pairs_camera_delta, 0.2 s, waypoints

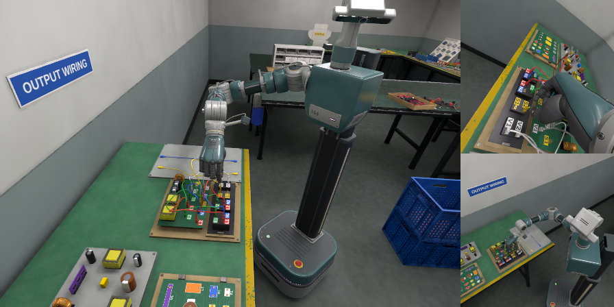R -35 79 828, 7 87 49, -14 49 -86, 6, tips 15 33 124, 16 60 126, 5 47 95, -11 45 88, -22 44 80. Base. Camera 1425, 5 -84 -54

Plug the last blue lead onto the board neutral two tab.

position x=+0 y=-1 z=+0 grip=-1 thumb thumb_x=+0 thumb_y=+1 thumb_z=+1 index index_x=+0 index_y=+0 index_z=+0 middle middle_x=+0 middle_y=+0 middle_z=+5 ring ring_x=+0 ring_y=+0 ring_z=+5 little little_x=+0 little_y=+0 little_z=+5 | base forward=+0 left=+0 turn_left=+0.0
